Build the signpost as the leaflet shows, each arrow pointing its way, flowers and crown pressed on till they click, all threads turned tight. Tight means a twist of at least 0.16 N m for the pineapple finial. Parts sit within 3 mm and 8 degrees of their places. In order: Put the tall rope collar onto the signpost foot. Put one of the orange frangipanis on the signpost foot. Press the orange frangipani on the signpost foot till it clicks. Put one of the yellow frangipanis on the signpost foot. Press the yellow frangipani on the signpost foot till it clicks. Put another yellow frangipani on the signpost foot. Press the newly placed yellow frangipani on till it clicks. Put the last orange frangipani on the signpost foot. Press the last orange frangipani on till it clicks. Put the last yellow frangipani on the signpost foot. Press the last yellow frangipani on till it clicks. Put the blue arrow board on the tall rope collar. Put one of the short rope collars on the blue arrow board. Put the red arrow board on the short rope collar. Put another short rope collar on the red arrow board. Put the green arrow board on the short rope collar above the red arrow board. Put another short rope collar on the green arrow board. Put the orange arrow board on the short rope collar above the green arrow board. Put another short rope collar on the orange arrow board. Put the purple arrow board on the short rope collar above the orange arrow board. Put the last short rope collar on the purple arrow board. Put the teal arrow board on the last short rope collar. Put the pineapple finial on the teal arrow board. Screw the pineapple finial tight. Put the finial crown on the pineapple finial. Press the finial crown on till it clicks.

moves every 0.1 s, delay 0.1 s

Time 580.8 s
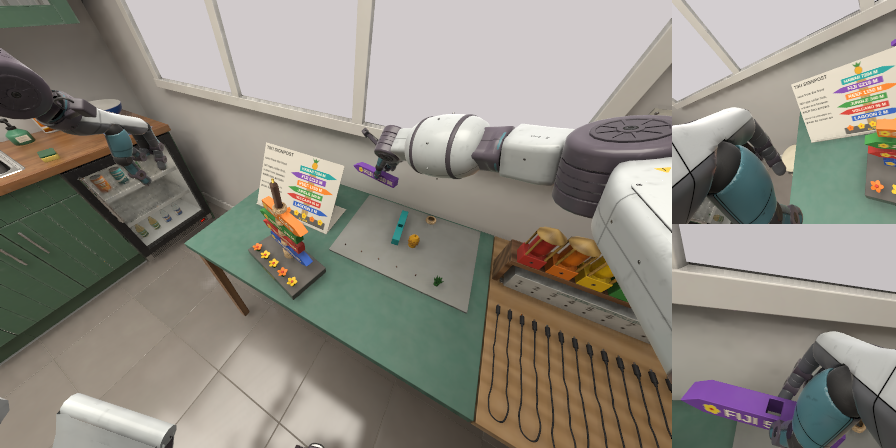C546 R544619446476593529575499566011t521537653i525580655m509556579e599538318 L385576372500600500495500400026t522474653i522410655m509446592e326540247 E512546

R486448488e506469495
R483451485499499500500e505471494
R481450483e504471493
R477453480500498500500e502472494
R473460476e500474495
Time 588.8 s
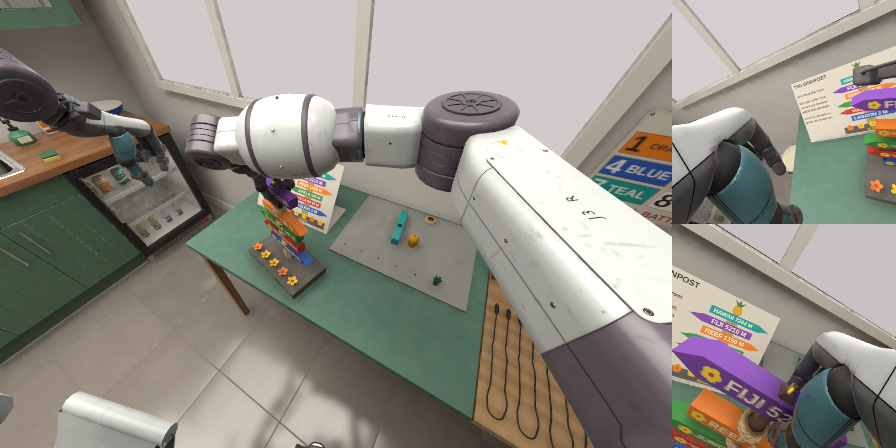C546 R457603383505600505572493569012t522534653i524574653m509558577e544538331 L386577373500600500495500400026t522474653i522410655m509446592e326540249 E512546

R498524500e500509501
R498526500
R499509501
R500501500
hold
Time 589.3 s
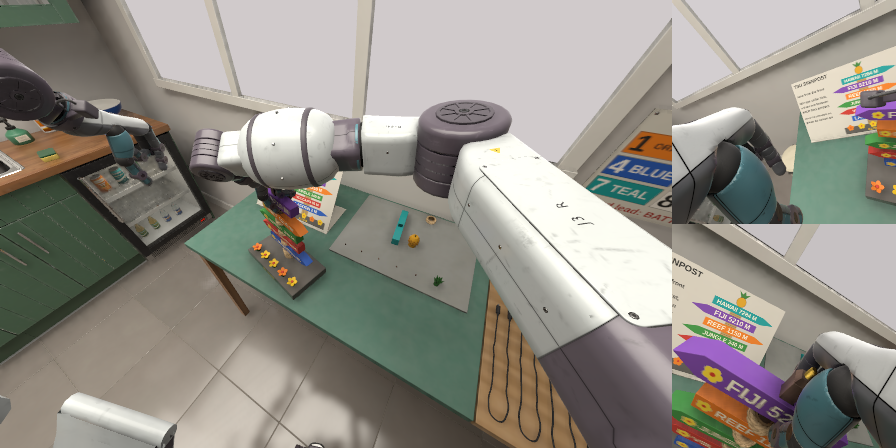C546 R457610381505600504572493569012t522534653i524574653m509557578e544541329 L386577372500600500495500400026t522474653i522410655m509446592e326540247 E512546

R499501501
hold
Rt502523494i503484494
Rt501508498i501494498
Rt500499500i500501500m500500501
hold
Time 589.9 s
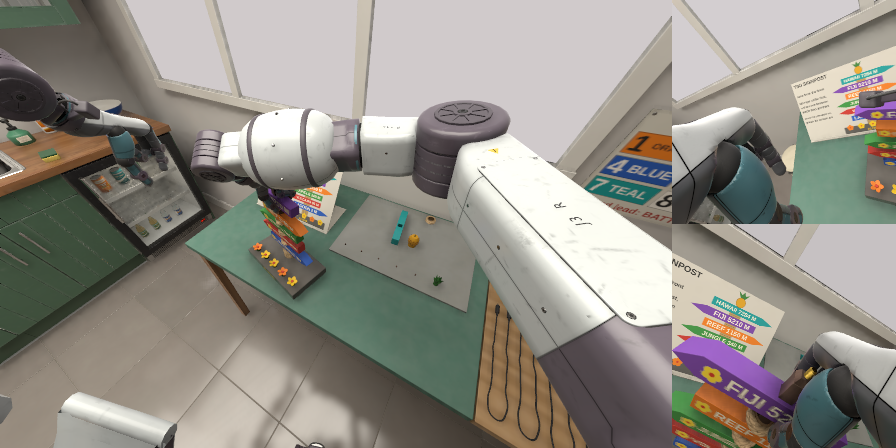C546 R458610382506600505572493569014t522532653i525576654m509557578e544541330 L386577372500600500495500400026t522474653i522410655m509446592e326540248 E512546

hold
Rt500500499i500500499
Rt500498500i499503500
Rt500494499i498508500m500500503
Rt500491500i497515501m500498508
Rt500491500i498514501m500498509
